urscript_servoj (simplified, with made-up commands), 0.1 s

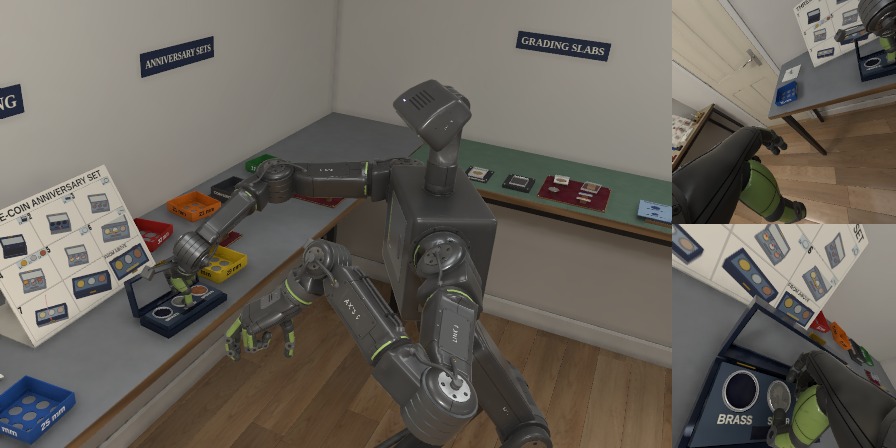R joints 86 11 -104 65 -118 97 -68, 582 -142 32, -12 -8 -99, 51 -86 1, 25, tips 17 19 106, 16 75 108, 6 44 68, -10 41 60, -22 40 54. L joints 59 76 -38 138 70 -90 55, 382 281 202, -1 0 -100, -100 0 1, 77, tips 15 -1 125, 24 -93 125, 6 -93 125, -10 -40 66, -22 -39 60. Torso joints 420. Base. Camera 382 1243 944, -11 -89 -45, -99 9 6
right: servoj([1.5082, 0.1954, -1.8236, 1.1341, -2.0591, 1.6981, -1.1805])
right: rq_move(188)
right: set_thumb([0.017, 0.019, 0.106])
right: set_index([0.016, 0.075, 0.108])
right: set_middle([0.006, 0.044, 0.068])
right: set_ring([-0.010, 0.041, 0.060])
right: set_little([-0.022, 0.040, 0.054])
left: servoj([1.0253, 1.3212, -0.6584, 2.4073, 1.2220, -1.5715, 0.9608])
left: rq_move(52)
left: set_thumb([0.015, -0.001, 0.125])
left: set_index([0.024, -0.093, 0.125])
left: set_middle([0.006, -0.093, 0.125])
left: set_ring([-0.010, -0.040, 0.066])
left: set_little([-0.022, -0.039, 0.060])
set_torso([0.420])
set_base([0.000, 0.000, 0.0000])

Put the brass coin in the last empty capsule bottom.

right: servoj([1.5380, 0.2071, -1.8096, 1.1983, -2.0391, 1.7443, -1.1528])
right: rq_move(189)
right: set_thumb([0.016, 0.020, 0.106])
right: set_index([0.016, 0.074, 0.107])
right: set_middle([0.006, 0.043, 0.073])
right: set_ring([-0.009, 0.039, 0.064])
right: set_little([-0.021, 0.040, 0.058])
left: servoj([1.0251, 1.3221, -0.6580, 2.4079, 1.2225, -1.5707, 0.9610])
left: set_index([0.024, -0.092, 0.125])
left: set_middle([0.006, -0.093, 0.126])
left: set_little([-0.022, -0.039, 0.059])
set_base([0.000, 0.000, -0.0003])
